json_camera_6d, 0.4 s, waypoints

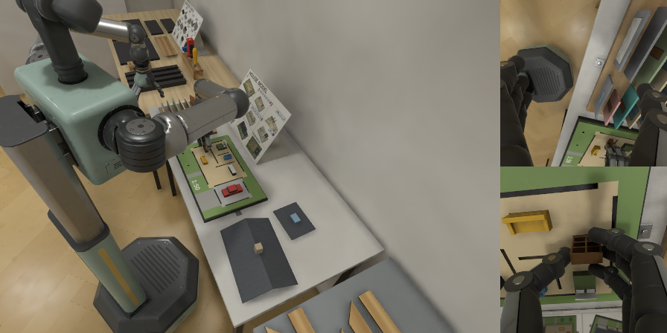R -213 -104 1378, -6 67 74, -42 -69 59, 30, tips 0 -21 145, 23 14 145, 0 26 147, -23 12 145. L -503 -336 1410, -9 69 72, 79 -39 48, 126, tips 0 73 145, 23 -71 147, 0 -71 147, -23 -71 147. Base. Camera 995, 7 -68 -73
{"right": {"position": [-0.213, -0.104, 1.378], "rotation": [-0.903, 0.276, -0.328, -0.424, -0.686, 0.591], "gripper": 0.030, "thumb": [0.000, -0.021, 0.145], "index": [0.023, 0.014, 0.145], "middle": [0.000, 0.026, 0.147], "ring": [-0.023, 0.012, 0.145]}, "left": {"position": [-0.503, -0.336, 1.410], "rotation": [-0.609, -0.609, 0.508, 0.788, -0.390, 0.476], "gripper": 0.126, "thumb": [0.000, 0.073, 0.145], "index": [0.023, -0.071, 0.147], "middle": [0.000, -0.071, 0.147], "ring": [-0.023, -0.071, 0.147]}, "base": [0.000, 0.000, 0.000]}

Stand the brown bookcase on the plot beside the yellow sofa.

{"right": {"position": [-0.214, -0.105, 1.377], "rotation": [-0.904, 0.276, -0.327, -0.424, -0.686, 0.591], "gripper": 0.034, "thumb": [0.000, -0.023, 0.145], "index": [0.023, 0.016, 0.145], "middle": [0.000, 0.029, 0.147], "ring": [-0.023, 0.015, 0.145]}, "left": {"position": [-0.530, -0.294, 1.445], "rotation": [-0.651, -0.591, 0.477, 0.749, -0.394, 0.534], "gripper": 0.097, "thumb": [0.000, 0.059, 0.145], "index": [0.023, -0.054, 0.147], "middle": [0.000, -0.054, 0.147], "ring": [-0.023, -0.054, 0.147]}, "base": [0.000, 0.000, 0.000]}
